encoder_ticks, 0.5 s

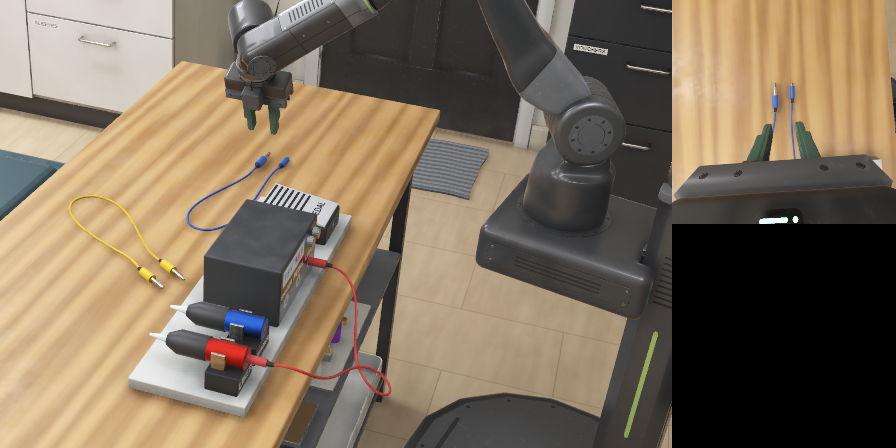R joints -30 47 78 -21 63 118, 596 152 116, 7 -33 -94, -98 -22 0, 32. Torso joints 466. Base. Camera -294 1635 962, 38 -77 -52, -87 -48 8
1712,2586,2932,1805,2761,3390,32,466,0,0,2048

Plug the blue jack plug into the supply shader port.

1772,2653,2909,1791,2714,3396,32,466,0,0,2048
